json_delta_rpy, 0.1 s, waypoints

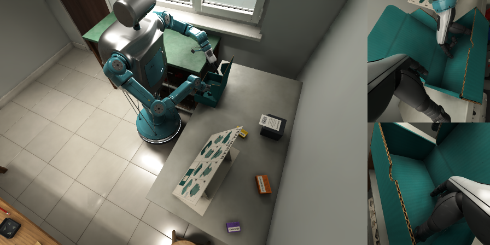R 491 71 794, 0 0 -100, 80 60 0, 67, tips 15 -9 124, 14 103 124, 6 44 73. L 460 239 893, 29 10 -95, -76 63 -17, 69, tips 15 13 123, 15 -99 125, 6 -43 74. Base. Camera 744 -709 1805, -27 44 -86, 90 44 -6

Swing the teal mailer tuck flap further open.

{"right": {"position": {"x": -1.7, "y": -2.9, "z": -12.1}, "rotation": {"roll": -0.1, "pitch": 0.0, "yaw": 0.2}, "grip": 0.67, "thumb": {"thumb_x": 0.1, "thumb_y": 1.7, "thumb_z": 0.4}, "index": {"index_x": 1.4, "index_y": -2.4, "index_z": 1.3}, "middle": {"middle_x": 0.0, "middle_y": 0.1, "middle_z": -1.7}}, "left": {"position": {"x": 0.1, "y": -16.2, "z": 26.0}, "rotation": {"roll": -3.3, "pitch": -0.7, "yaw": 3.5}, "grip": 0.52, "thumb": {"thumb_x": 0.0, "thumb_y": -16.0, "thumb_z": 1.0}, "index": {"index_x": 0.0, "index_y": 12.0, "index_z": 0.0}, "middle": {"middle_x": -0.1, "middle_y": -0.1, "middle_z": 0.5}}, "base": {"forward": 0.4, "left": 0.0, "turn_left": 0.0}}
